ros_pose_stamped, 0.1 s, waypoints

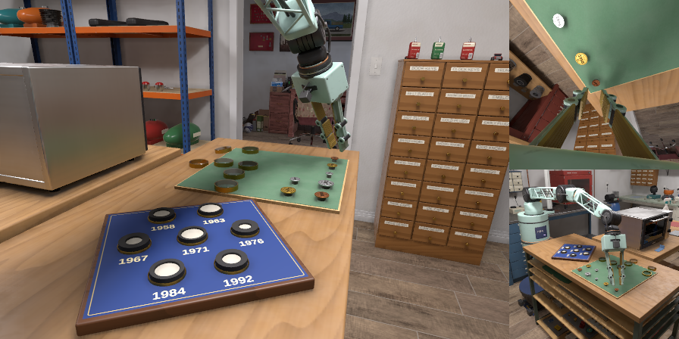R 1276 -193 934, 41 -27 -87, 54 84 -1, 33. Base. Camera 291 -255 1155, 90 29 -31, 32 -95 2
pose: {position: {x: 1.2757, y: -0.1927, z: 0.9341}, orientation: {x: 0.274, y: 0.928, z: -0.076, w: 0.242}}
gripper: {position: 0.0328}
base: {forward: 0.0000, left: 0.0000, turn_left: 0.000}

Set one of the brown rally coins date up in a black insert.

pose: {position: {x: 1.2762, y: -0.1930, z: 0.9345}, orientation: {x: 0.273, y: 0.926, z: -0.075, w: 0.248}}
base: {forward: 0.0000, left: 0.0006, turn_left: 0.000}
